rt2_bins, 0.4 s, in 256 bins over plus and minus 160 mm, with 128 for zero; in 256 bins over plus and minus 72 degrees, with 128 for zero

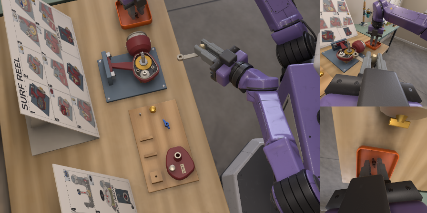R 525 -453 26, 0 0 -100, 87 49 0, 20. L 351 -232 146, 63 -75 -17, -77 -64 0, 16. Base. Camera 491 477 1321, -1 -42 -91, -100 8 -3

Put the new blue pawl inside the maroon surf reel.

0 123 159 176 128 128 128 189 128 128 128 128 128 128 255 128 128 128
